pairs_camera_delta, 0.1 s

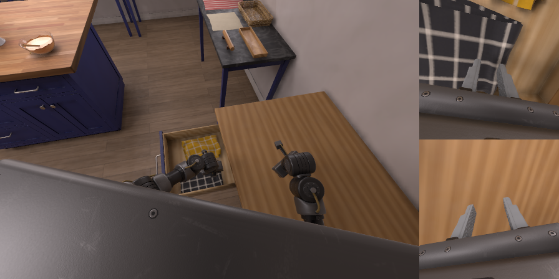R 322 112 733, 14 15 98, 75 -66 0, 50. L 25 187 927, 13 40 91, 97 -23 -4, 30. Base. Head 12 60. Camera 1623, 0 -50 -87

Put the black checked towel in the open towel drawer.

R: position x=+0 y=+0 z=+0 | L: position x=+15 y=-3 z=+1 rotation rx=+1.5 ry=+6.3 rz=-3.0 | base forward=+0 left=+0 turn_left=+0.0
